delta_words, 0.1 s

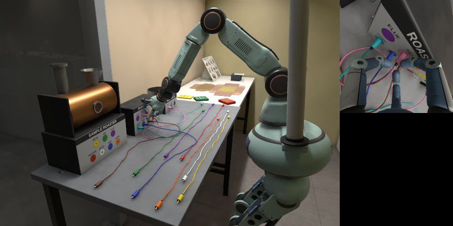R -129 437 1178, -52 77 36, 19 -31 93, 20, tips 0 -18 133, 15 9 132, -16 9 133. Base. Camera 534, 0 34 94, 100 1 0

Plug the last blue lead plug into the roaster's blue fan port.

R right 1 up 1 open 1t500500500i500500500m500500500 B500500500
